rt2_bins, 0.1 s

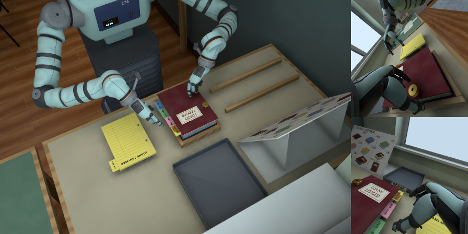R 561 -57 905, 0 50 -87, 100 0 0, 45, tips 13 0 105, 13 79 105, 5 36 62. L 502 143 878, 0 0 -100, -42 91 0, 37, tips 13 -5 105, 13 -72 105, 5 -37 62. Base. Camera 1161 -244 1809, -52 23 -83, 47 88 -5

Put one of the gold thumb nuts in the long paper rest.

0 128 128 128 128 128 128 111 128 128 128 128 128 128 128 128 128 128 128 128 128 128 128 153 128 128 128 128 129 128 128 128 128 128 128 128
